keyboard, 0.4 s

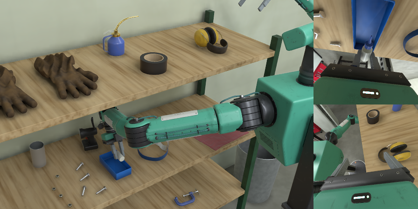R 450 458 1700, -58 68 -45, -56 7 82, 110. L -134 1107 1393, 26 91 -34, 81 -1 58, 27. Camera 2085, 2 51 86, 100 -4 0

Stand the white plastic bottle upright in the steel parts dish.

L> d8 r6 w67 i11 e5 x2
